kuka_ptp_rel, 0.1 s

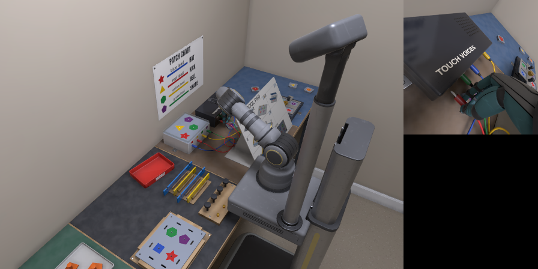R joints 5 62 -47 81 37 39 36, 469 -334 49, 4 26 -97, 2 -97 -26, 4, tips 12 29 105, 19 47 106, 3 44 105. Torso joints 577. Base. Camera -154 880 1093, 41 -65 -64, -85 -53 -1

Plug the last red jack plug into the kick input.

PTP_REL {A1 0.03, A2 0.08, A3 -0.04, A4 -0.24, A5 -0.03, A6 0.16, A7 0.11}
GRIP(0.1)
